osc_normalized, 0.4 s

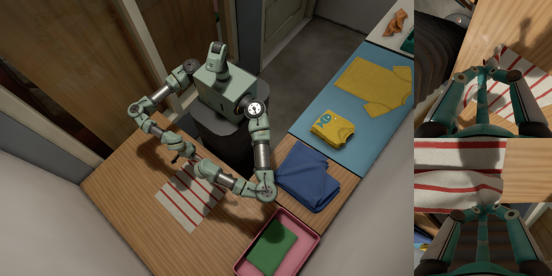R 347 9 920, -22 0 -98, -50 -86 11, 0, tips 0 -6 148, 9 8 148, -5 3 149. L 349 213 920, -22 0 -98, 49 86 -11, 0, tips 0 11 146, 5 -1 148, -5 -5 147. Base. Camera 558 614 2204, -23 -42 -88, -68 72 -16

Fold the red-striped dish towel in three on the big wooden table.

[0.152, -0.002, -0.061, 0.007, 0.106, -0.001, 0.87, 0.000, 0.000, 0.000, 0.000, 0.000, 0.000, 0.000, 0.000, 0.000, 0.147, 0.002, -0.062, -0.001, 0.095, 0.001, 0.90, 0.000, 0.000, 0.000, 0.000, 0.000, 0.000, 0.000, 0.000, 0.000, 0.000, 0.000, 0.000]
